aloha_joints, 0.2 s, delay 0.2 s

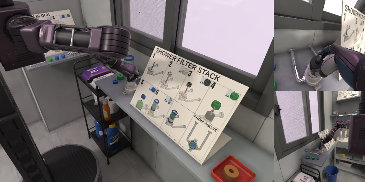R joints 95 56 -130 132 21 -80 156, 460 -214 95, 37 25 -90, 63 -77 5, 37, tips 13 12 105, 20 62 105, 5 62 105, -9 36 47, -18 35 43. Torso joints 726. Base. Camera -23 -885 587, 50 65 -58, 79 -61 -1
[1.662, 0.979, -2.264, 2.302, 0.361, -1.389, 2.717, 0.46, 0.013, 0.012, 0.105, 0.020, 0.062, 0.105, 0.005, 0.062, 0.105, -0.009, 0.036, 0.047, -0.018, 0.035, 0.043, 0.726, 0.000, 0.000, 0.000]

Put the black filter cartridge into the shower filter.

[1.566, 0.994, -2.184, 2.280, 0.326, -1.397, 2.685, 0.28, 0.014, 0.030, 0.102, 0.019, 0.055, 0.104, 0.005, 0.053, 0.103, -0.009, 0.036, 0.047, -0.018, 0.035, 0.043, 0.726, 0.000, 0.000, 0.000]
